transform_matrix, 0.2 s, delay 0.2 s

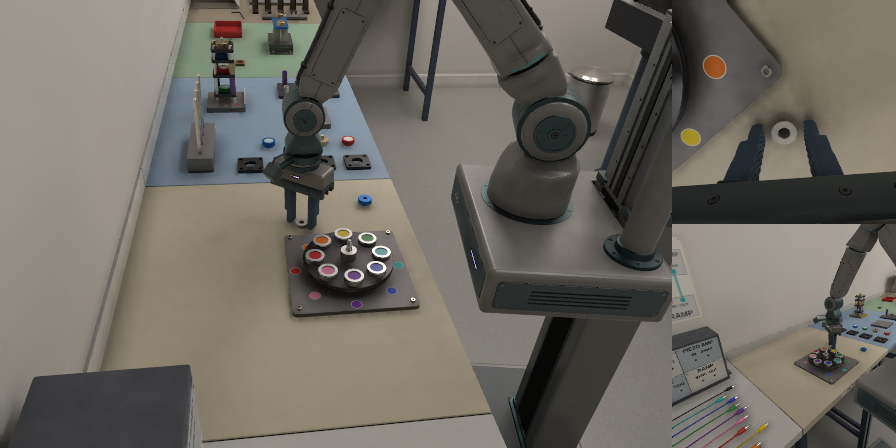R 477 -6 866, 0 1 -100, 90 -44 0, 36. Base. Camera 415 879 1490, 0 -81 -58, -100 -3 5
matrix: 0.439 0.899 -0.002 0.477 0.899 -0.439 0.006 -0.006 0.005 -0.004 -1.000 0.866; gripper: 0.036
base: 0.000 0.000 0.000

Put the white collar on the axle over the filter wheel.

matrix: 0.431 0.902 -0.001 0.477 0.902 -0.431 0.006 -0.006 0.005 -0.004 -1.000 0.865; gripper: 0.000
